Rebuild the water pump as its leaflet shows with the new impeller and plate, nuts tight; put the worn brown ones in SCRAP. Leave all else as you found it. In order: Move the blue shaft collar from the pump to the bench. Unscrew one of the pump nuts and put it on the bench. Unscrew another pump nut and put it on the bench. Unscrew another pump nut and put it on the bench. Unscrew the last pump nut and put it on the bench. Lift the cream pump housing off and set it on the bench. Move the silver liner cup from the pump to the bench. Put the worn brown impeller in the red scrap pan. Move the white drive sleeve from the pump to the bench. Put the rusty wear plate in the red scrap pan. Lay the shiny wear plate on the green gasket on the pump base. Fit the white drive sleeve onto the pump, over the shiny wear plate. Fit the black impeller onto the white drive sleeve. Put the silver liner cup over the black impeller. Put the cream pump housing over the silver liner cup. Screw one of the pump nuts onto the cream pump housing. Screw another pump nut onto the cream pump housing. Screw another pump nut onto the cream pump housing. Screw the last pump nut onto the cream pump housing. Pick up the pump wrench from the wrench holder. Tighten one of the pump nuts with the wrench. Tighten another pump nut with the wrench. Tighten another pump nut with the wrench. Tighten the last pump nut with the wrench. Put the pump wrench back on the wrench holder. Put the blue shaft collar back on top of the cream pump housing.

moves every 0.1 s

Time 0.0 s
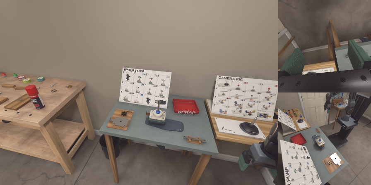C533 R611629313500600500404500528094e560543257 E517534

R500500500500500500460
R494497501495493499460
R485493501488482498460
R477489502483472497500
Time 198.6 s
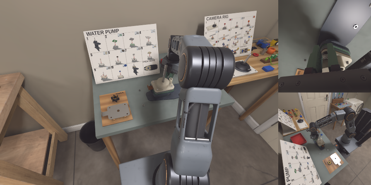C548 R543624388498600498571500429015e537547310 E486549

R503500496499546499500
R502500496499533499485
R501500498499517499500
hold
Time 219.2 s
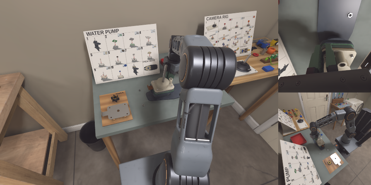C548 R543624388498600497557499418009e537547310 E486549

R495500506502442502500
R495499504502449502500
R496499503502461501500
R497499502501476501510
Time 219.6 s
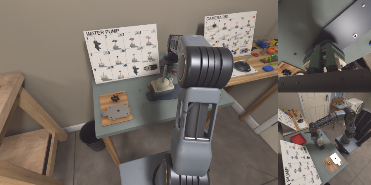C548 R541624389498600497596501471009e537547311 E486549

R499500501501489501506
hold
R500500500500500500500
hold
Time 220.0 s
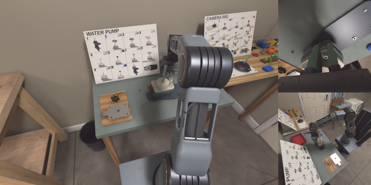C548 R541624389498600497597501476015e537547311 E486549

R500500500
R502500500500513500500
R504500498499536499500
R505500496499552499500
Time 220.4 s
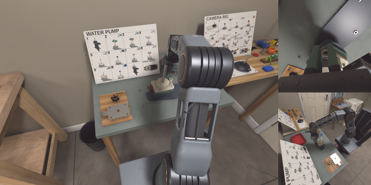C548 R542624389498600497584500445015e537547311 E486549

R505499495499558498500
R505499495499552499500
R503500496499540499500
R502501497499524499485
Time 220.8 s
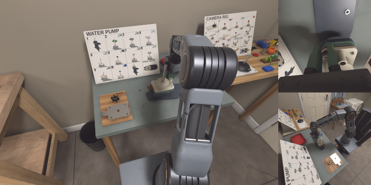C548 R544624387498600498532498405015e537546309 E486549

R500500499499510500500
R500500500500503500500
R500500500
hold
hold
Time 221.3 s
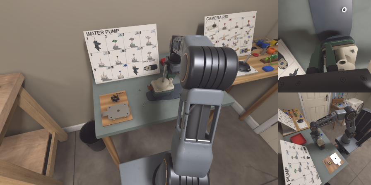C548 R544624387498600497527498404009e538546309 E486549

R499500502500487500500
R498500505501464501500
R496500506501447502500
R495500506502442502500
